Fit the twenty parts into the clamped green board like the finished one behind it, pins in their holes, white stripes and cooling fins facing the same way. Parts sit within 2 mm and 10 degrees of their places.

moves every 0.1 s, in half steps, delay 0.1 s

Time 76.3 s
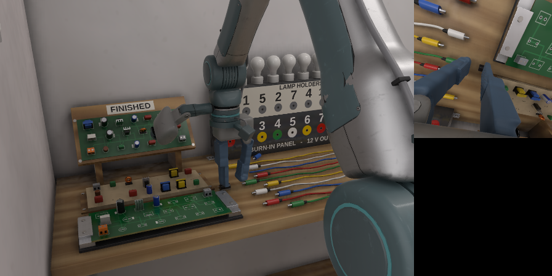C519 R507598449501600499406500467026e528471381

R496500507
R496500507
R496500507
R497500505
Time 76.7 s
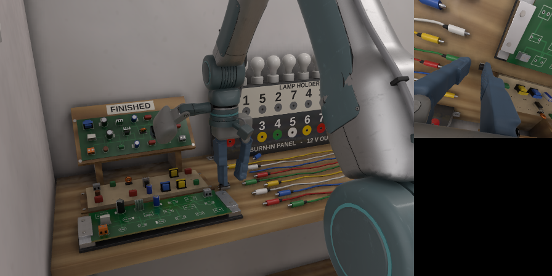C519 R506598451500600499406500467026e528472382

R498498503
R500496500
R501490498
R499486497500498500500
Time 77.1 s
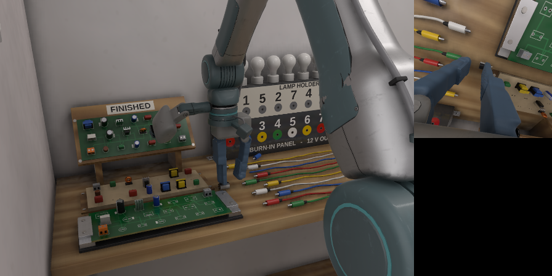C519 R506598452501600499406500467026e528472383

R499488497499488502500
R499492497497474505493
R505494496495448509500
R506494494492426514500
